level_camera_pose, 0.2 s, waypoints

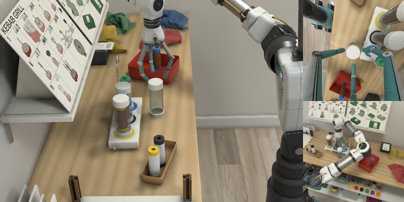R -30 858 1506, 0 100 0, -95 0 30, 65, tips 0 -39 199, 34 20 200, -34 19 200. Base. Camera 1042, -3 54 84, 100 5 0
R493715626500600500405500530065t500500500i500500500m500500500 B500500500

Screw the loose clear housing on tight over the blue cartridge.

R493716626500600500405500530066
